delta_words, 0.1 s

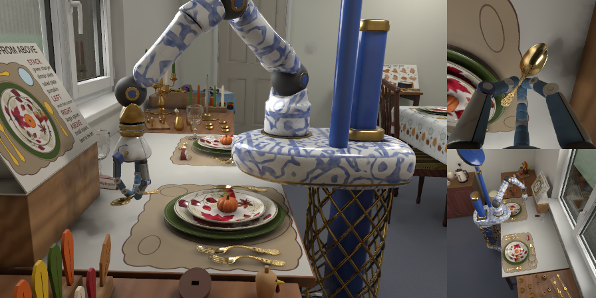R -217 364 944, -1 100 -1, -79 0 61, 3, tips 0 -13 147, 6 4 146, -6 4 146. Base. Camera 457, 0 25 97, 100 -2 0

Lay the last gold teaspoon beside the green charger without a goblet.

R right 6 down 2 away 21 ccw 10 close 3t500509496i492494495m508494494 B500500500
